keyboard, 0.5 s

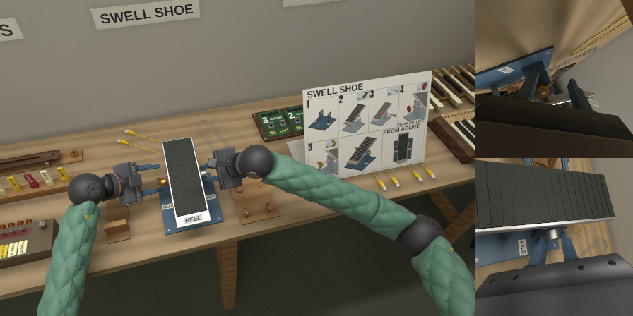R -78 811 622, -67 67 33, -22 -60 77, 27. L -222 819 607, 70 46 54, -22 -58 79, 58. Base. Camera 881, 1 77 64, 100 -2 0

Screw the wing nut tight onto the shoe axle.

R> x27 L> a4 r34 w17
